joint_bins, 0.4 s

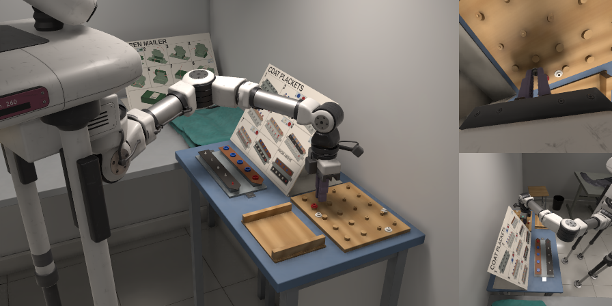R joints -15 99 93 93 81 86 -45, 700 -293 41, 0 -1 -100, -55 -83 1, 10. Torso joints 598. Camera -254 -898 741, 63 63 -46, 70 -71 -1

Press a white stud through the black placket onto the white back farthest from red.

95 137 113 160 118 136 155 0 128
